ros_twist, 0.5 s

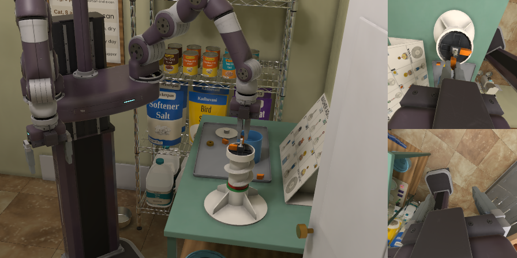R 320 -261 273, 0 0 -100, 0 -100 0, 94. L 449 335 265, 0 0 -100, -71 -70 0, 11. Base. Camera 1469 -553 968, -74 50 -46, 55 84 3

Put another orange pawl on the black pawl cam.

right_twist: {linear: {x: -0.001, y: 0.001, z: 0.000}, angular: {x: 0.00, y: 0.00, z: 0.00}}
right_gripper: {position: 0.094}
left_twist: {linear: {x: 0.007, y: -0.008, z: -0.022}, angular: {x: 0.00, y: 0.00, z: 0.00}}
left_gripper: {position: 0.000}
cmd_vel: {linear: {x: 0.000, y: 0.000}, angular: {z: 0.002}}
